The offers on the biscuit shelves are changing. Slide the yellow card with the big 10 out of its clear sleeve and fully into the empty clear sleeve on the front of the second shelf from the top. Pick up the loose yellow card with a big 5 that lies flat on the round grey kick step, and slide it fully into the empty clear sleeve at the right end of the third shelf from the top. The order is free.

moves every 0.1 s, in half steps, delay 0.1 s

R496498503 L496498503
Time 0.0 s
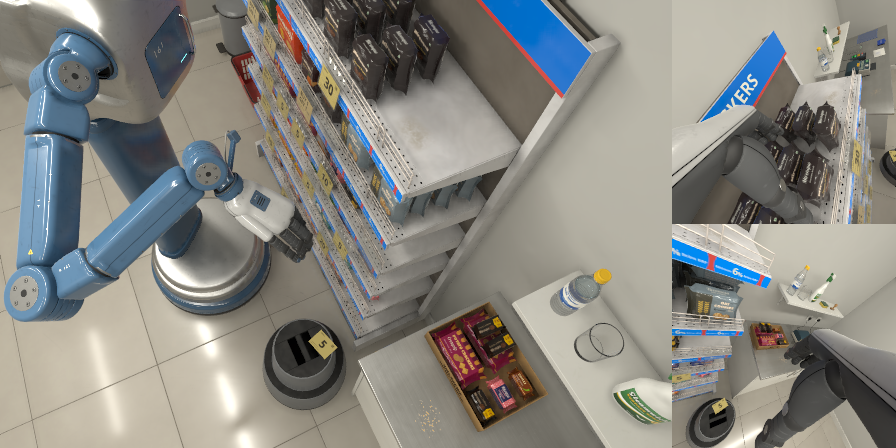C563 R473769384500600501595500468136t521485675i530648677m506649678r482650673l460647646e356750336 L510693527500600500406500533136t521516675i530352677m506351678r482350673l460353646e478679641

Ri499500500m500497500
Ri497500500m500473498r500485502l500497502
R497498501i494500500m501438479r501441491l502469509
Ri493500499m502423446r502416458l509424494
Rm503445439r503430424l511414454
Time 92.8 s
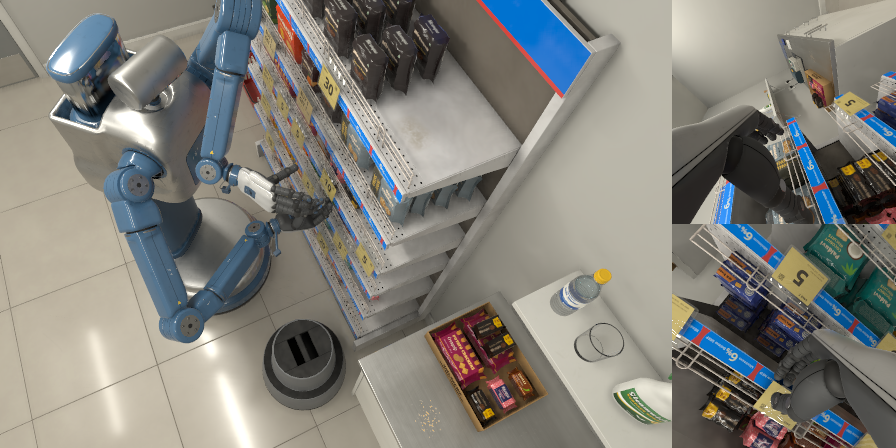C563 R503898478564429531564571530022t521545677i534588678m509588678r486558593l470556585e388899362 L486825448591520537461506592136t521516675i530352677m506351678r482350673l460353646e441729524

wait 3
R501498503
R504498504
R506498505
R504498504
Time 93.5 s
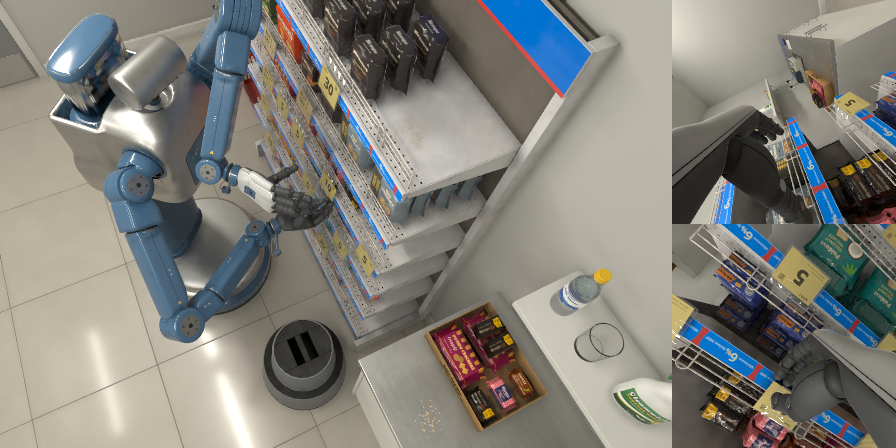C563 R504898478564429531564571530022t521545677i534588678m509588678r486558593l470556585e389899362 L486825448591520537461506592136t521516675i530352677m506351678r482350673l460353646e441729524

R504498504
R504498506
R505498507
R506498505
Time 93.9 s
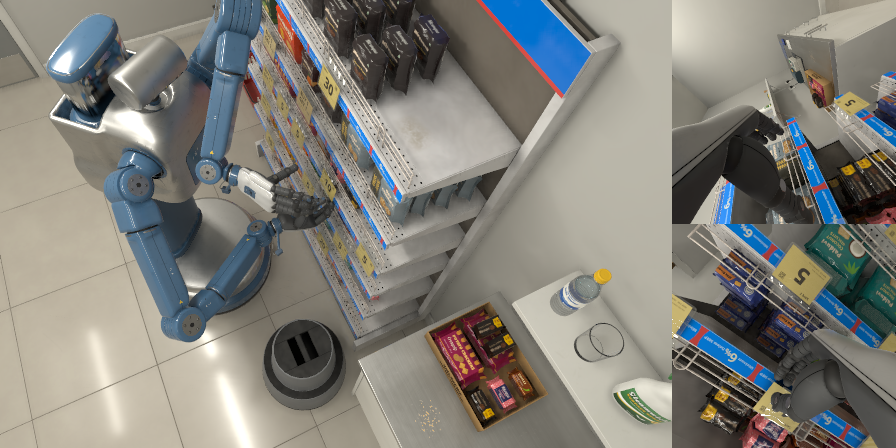C563 R505898478564429531564571530021t521545677i534587678m509588677r486558593l470556585e390899362 L486825448591520537461506592136t521516675i530352677m506351678r482350673l460353646e441729524

R499498502
Ri500503501m500502501
Ri500503501
hold
hold
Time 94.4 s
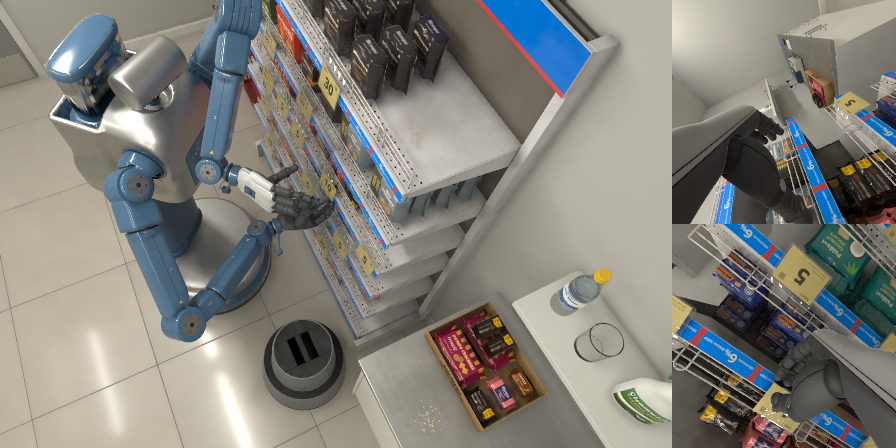C563 R505898478564430531564571530021t521545677i533587678m509588678r486558593l470556585e390899363 L486825448591520537461506592136t521516675i530352677m506351678r482350673l460353646e441729524

hold
R498494504i501502501
R497490505
R498486504i501502501
R499486502
R499484502i500502500
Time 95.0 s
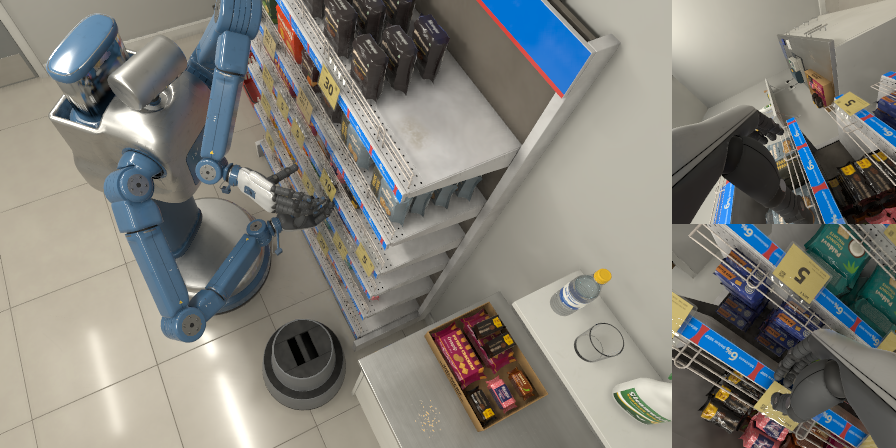C563 R505897478564430531563571530021t521545677i534588679m509588677r486558593l470556585e390899362 L486825448591520537461506592136t521516675i530352677m506351678r482350673l460353646e441729524

R500484504501500498500
R498484504504500493500m500502501
R496482500506500488500
R494482499508500484500
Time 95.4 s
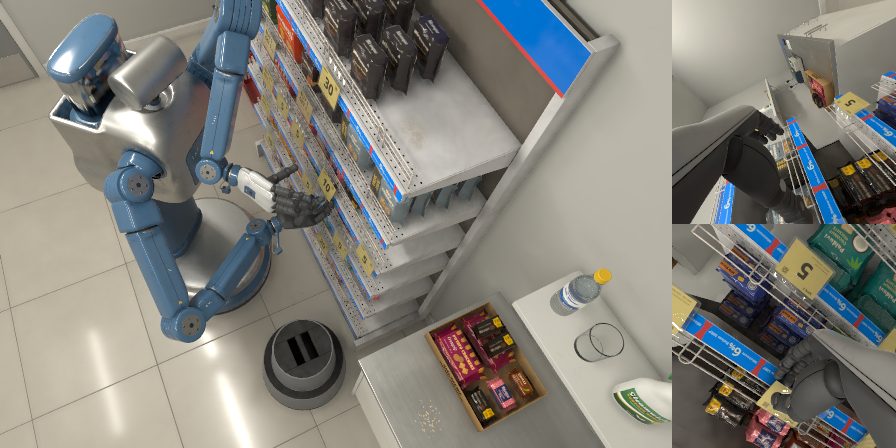C563 R504894478562428530565569531022t521545677i534589678m509587677r486558593l470556585e390899362 L486825448591520537461506592136t521516675i530352677m506351678r482350673l460353646e441729524

R491484500509500482500i500499500
R491484500508500479500m501501501
R491482500509500478500
R493490501507500486500m500500501
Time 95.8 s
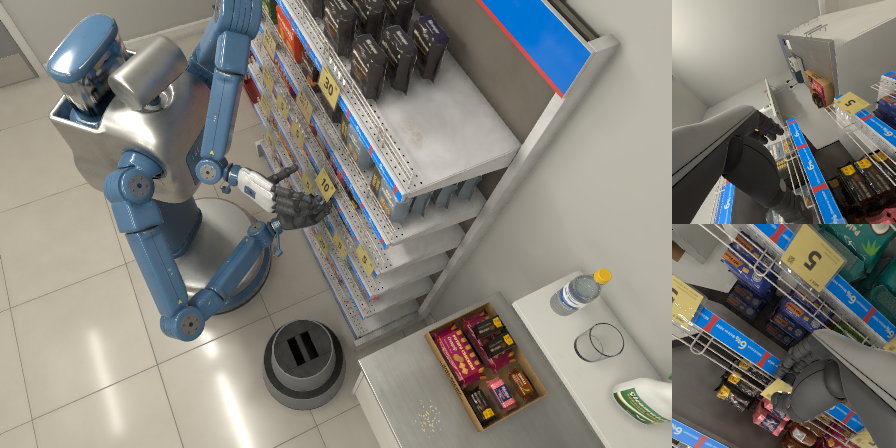C563 R502891477553419526573559535023t521545677i534589678m509589679r486558593l470556585e388902364 L486825448591520537461506592136t521516675i530352677m506351678r482350673l460353646e441729524

Rm500499500
Rm499499499
R499498502m500499499
hold
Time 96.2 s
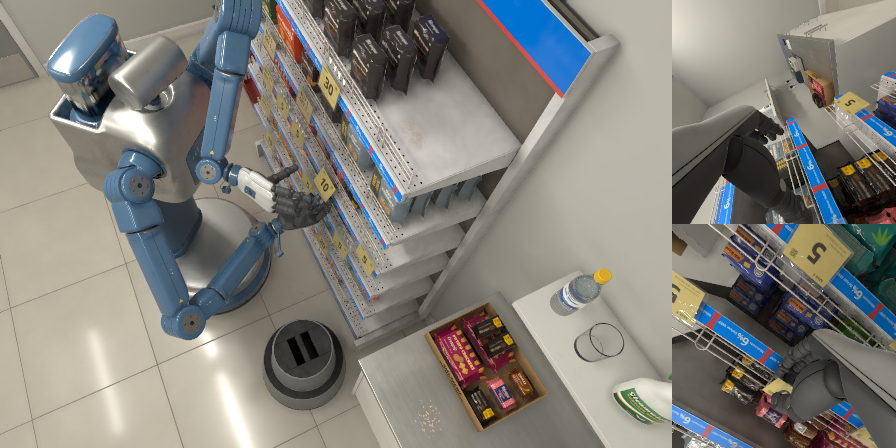C563 R501890477549416523575555537022t521545677i534588678m509589678r486558593l470556585e388903366 L486825448591520537461506592136t521516675i530352677m506351678r482350673l460353646e441729524

hold
R503502504t500503500i500496500m500496500
R507504504t500505500i500494500m500494500
R509504505i500494500m500494500
R508504506t500504500i500494500m500494500
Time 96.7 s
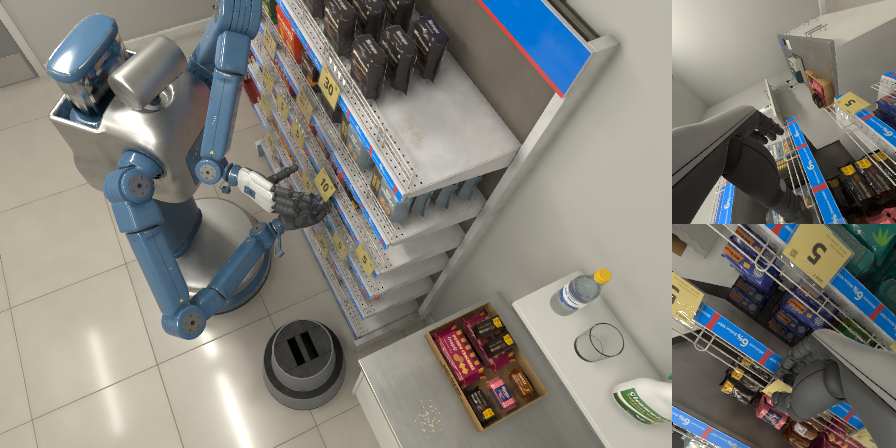C563 R502891477549416523575554537016t521547677i534585678m509585678r486558593l470556585e389904366 L486825448591520537461506592136t521516675i530352677m506351678r482350673l460353646e441729524

Rt500504500i500494500m500494500
Rt500504500i500493499m500494499
R501498498t500504500i500493499m500494499
R504498493t500504500
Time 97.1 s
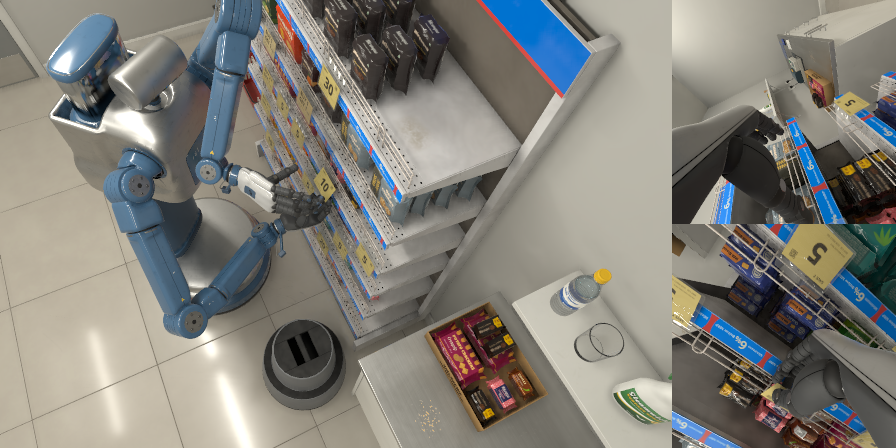C563 R503892477549416523576554537004t522553677i534577678m509578678r486558593l470556585e389904367 L486825448591520537461506592136t521516675i530352677m506351678r482350673l460353646e441729524

R506498488t500504500
R508498484t500503499i499500500
R509498482t500506498i498498499m499498499r500500497l500500497
R508496484t501508497i498496498m499497498r500500496l501500496
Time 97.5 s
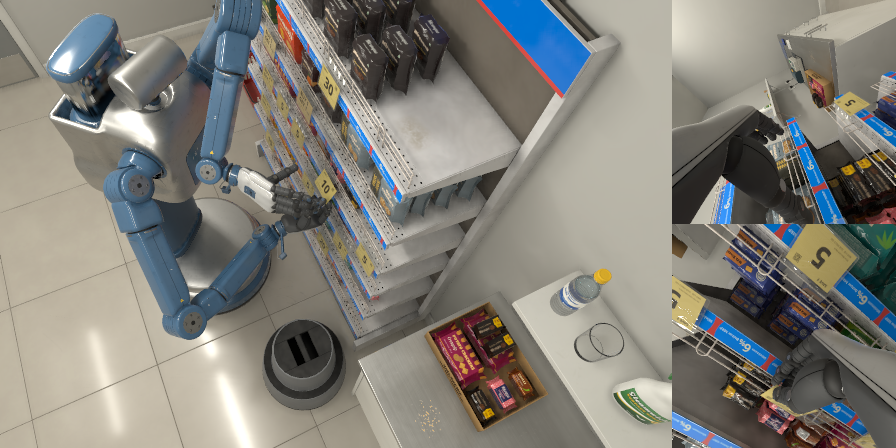C563 R505892475549416523575554537000t521555677i534574678m509574678r486558593l470556585e389903365 L486825448591520537461506592136t521516675i530352677m506351678r482350673l460353646e441729524

R505496491r500500496
Rt501508498i499495499m500496499r500500496l501501496
Rm500496499r500500496
Rr500501496l501501497
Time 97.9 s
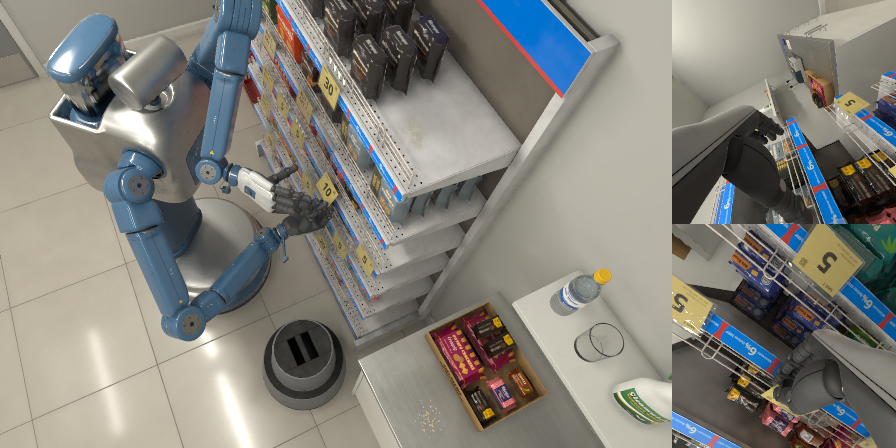C563 R506892472549416524575554537000t521556676i533574678m509574677r486557589l470556580e389902364 L486825448591520537461506592136t521516675i530352677m506351678r482350673l460353646e441729524

Rt501506498i500497499m500497499r500500498l500500498
R497498501t500502499i500499499m500499499r500500501l500500501
R496496500t500500499i500501500m500501500r500500502
R495496502t500499500
